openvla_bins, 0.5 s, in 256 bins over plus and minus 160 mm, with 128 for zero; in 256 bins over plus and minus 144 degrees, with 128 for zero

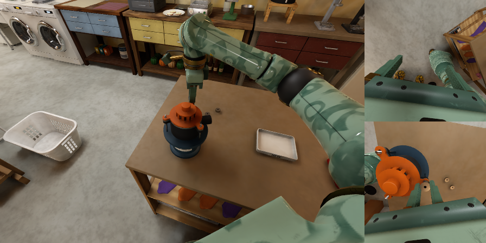R 35 -90 567, 0 67 74, -3 -74 67, 23. L -508 76 221, 0 67 74, 92 -29 26, 110. Base. Head -23 48. Camera 573, 0 -67 -74

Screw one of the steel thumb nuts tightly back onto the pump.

128 132 133 128 140 141 0 128 128 128 128 128 128 255 128 128 128 128 128
